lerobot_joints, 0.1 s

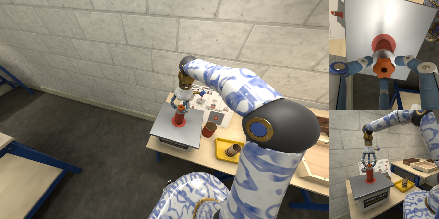R joints -32 27 26 82 -12 74 -124, 374 380 332, -1 0 -100, -100 -5 1, 48, tips 0 -32 146, 27 16 147, -28 16 146. Torso joints 510. Base. Camera -1 199 809, 49 40 -78, 63 -78 0
{"j1.pos": -32.0, "j2.pos": 26.5, "j3.pos": 26.2, "j4.pos": 82.0, "j5.pos": -11.6, "j6.pos": 74.5, "j7.pos": -123.8, "grip.pos": 34, "thumb_x.pos": 0.0, "thumb_y.pos": -32.2, "thumb_z.pos": 146.4, "index_x.pos": 27.3, "index_y.pos": 15.9, "index_z.pos": 146.6, "middle_x.pos": -28.0, "middle_y.pos": 15.7, "middle_z.pos": 146.3, "t1.pos": 510.1, "forward.pos": 0.0, "left.pos": 0.0, "turn_left.pos": 0.0}

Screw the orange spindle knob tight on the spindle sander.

{"j1.pos": -31.7, "j2.pos": 26.2, "j3.pos": 26.6, "j4.pos": 82.4, "j5.pos": -11.8, "j6.pos": 74.0, "j7.pos": -125.6, "grip.pos": 34, "thumb_x.pos": 0.0, "thumb_y.pos": -32.2, "thumb_z.pos": 146.4, "index_x.pos": 27.6, "index_y.pos": 16.0, "index_z.pos": 146.7, "middle_x.pos": -28.0, "middle_y.pos": 15.8, "middle_z.pos": 146.2, "t1.pos": 510.2, "forward.pos": 0.0, "left.pos": 0.0, "turn_left.pos": 0.0}
